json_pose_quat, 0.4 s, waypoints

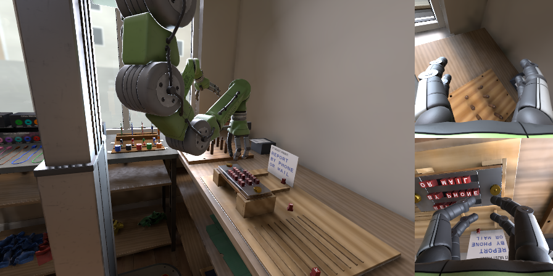R 425 22 149, 7 0 -100, 8 100 0, 25, tips 18 -22 146, 18 20 146, -18 20 146, -18 -19 146. L 499 573 351, 59 52 -62, 78 -57 26, 126, tips 18 74 147, 18 -74 147, -18 -74 147, -18 74 147. Base. Camera 26 -619 425, 36 89 -27, 93 -36 5
{"right": {"position": [0.425, 0.022, 0.149], "rotation": [0.037, 0.040, 0.998, 0.000], "gripper": 0.025, "thumb": [0.018, -0.022, 0.146], "index": [0.018, 0.020, 0.146], "middle": [-0.018, 0.020, 0.146], "ring": [-0.018, -0.019, 0.146]}, "left": {"position": [0.499, 0.573, 0.351], "rotation": [0.085, -0.776, -0.454, -0.429], "gripper": 0.126, "thumb": [0.018, 0.074, 0.147], "index": [0.018, -0.074, 0.147], "middle": [-0.018, -0.074, 0.147], "ring": [-0.018, 0.074, 0.147]}, "base": [0.000, 0.000, 0.000]}

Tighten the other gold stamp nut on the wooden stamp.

{"right": {"position": [0.423, -0.140, 0.143], "rotation": [0.035, 0.223, 0.974, -0.006], "gripper": 0.029, "thumb": [0.018, -0.023, 0.147], "index": [0.018, 0.023, 0.147], "middle": [-0.018, 0.023, 0.147], "ring": [-0.018, -0.022, 0.147]}, "left": {"position": [0.499, 0.572, 0.352]}}
